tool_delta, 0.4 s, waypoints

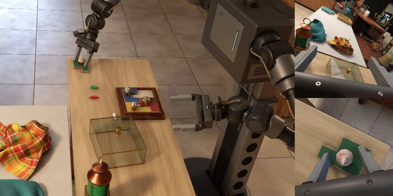R -181 1144 1865, -25 92 -31, -77 0 64, 61. L 208 876 1165, -98 18 -2, -7 -27 96, 110. Base. Camera 1175, 8 58 81, 99 -13 0

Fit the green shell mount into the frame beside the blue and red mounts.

R500500500500500500460 L500500500 B500500500
